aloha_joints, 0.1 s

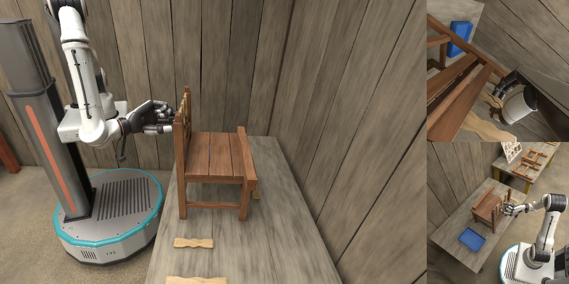R joints 82 28 126 -61 -117 -25, 403 -362 383, 95 -30 0, 30 95 0, 29, tips 22 41 176, 34 91 178, 9 92 177, -14 57 91, -30 56 82. Torso joints 426. Base. Camera 283 -1116 780, 27 80 -53, 95 -30 4
[1.431, 0.487, 2.200, -1.071, -2.037, -0.443, 0.21, 0.022, 0.041, 0.176, 0.034, 0.091, 0.178, 0.009, 0.092, 0.177, -0.014, 0.057, 0.091, -0.030, 0.056, 0.082, 0.426, 0.000, 0.000, 0.000]

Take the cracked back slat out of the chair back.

[1.431, 0.487, 2.200, -1.071, -2.036, -0.444, 0.10, 0.023, 0.057, 0.173, 0.033, 0.082, 0.176, 0.009, 0.085, 0.175, -0.014, 0.057, 0.087, -0.029, 0.057, 0.078, 0.426, 0.000, 0.000, 0.000]
